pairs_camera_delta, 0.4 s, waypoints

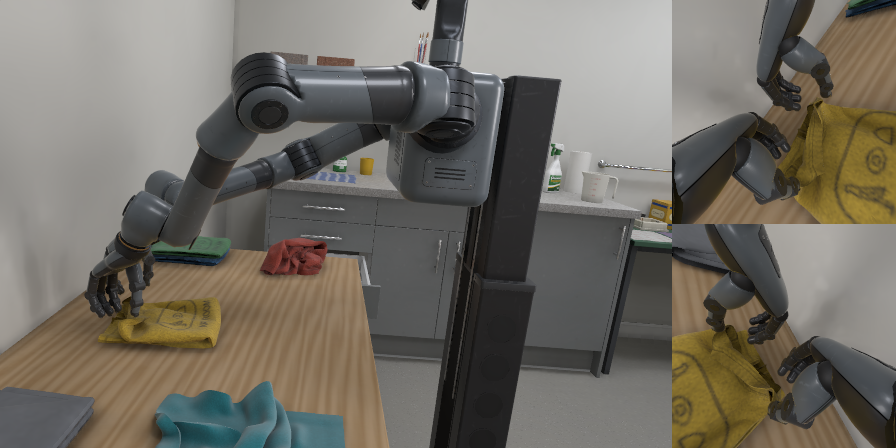R -448 131 1131, 4 95 31, -84 19 -50, 38, tips 17 19 124, 26 74 124, 6 74 124, -15 73 121. L -424 167 1025, 5 98 18, 92 3 -40, 38, tips 17 -20 124, 26 -73 125, 6 -74 124, -15 -74 121. Base. Camera 1277, 9 -97 -22

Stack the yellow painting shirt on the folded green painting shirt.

R: position x=+44 y=-34 z=+4 rotation rx=+0.0 ry=+0.1 rz=+0.0 grip=+1 thumb thumb_x=+0 thumb_y=+0 thumb_z=+0 index index_x=+0 index_y=+1 index_z=+0 middle middle_x=+0 middle_y=+0 middle_z=+0 ring ring_x=+0 ring_y=+0 ring_z=+0 | L: position x=+39 y=-34 z=-11 rotation rx=+0.0 ry=+0.0 rz=-0.1 grip=-1 thumb thumb_x=+0 thumb_y=+0 thumb_z=+0 index index_x=+0 index_y=-1 index_z=+0 middle middle_x=+0 middle_y=+0 middle_z=+0 ring ring_x=+0 ring_y=+0 ring_z=+0 | base forward=+0 left=+0 turn_left=+0.0
